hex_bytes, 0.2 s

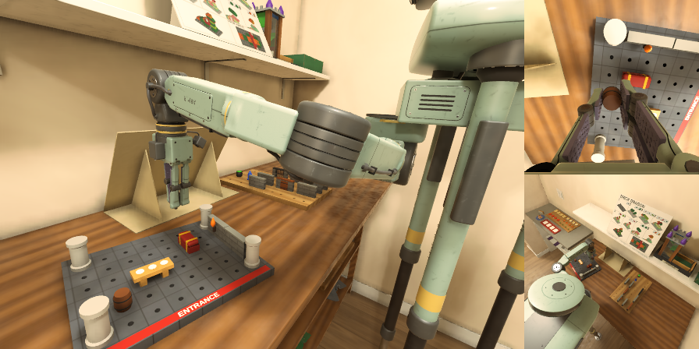R -195 227 540, 0 100 1, 76 0 -65, 24. Base. Camera 355, 2 28 96, 100 -6 0

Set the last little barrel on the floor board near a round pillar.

591835800807803896FFA800800800
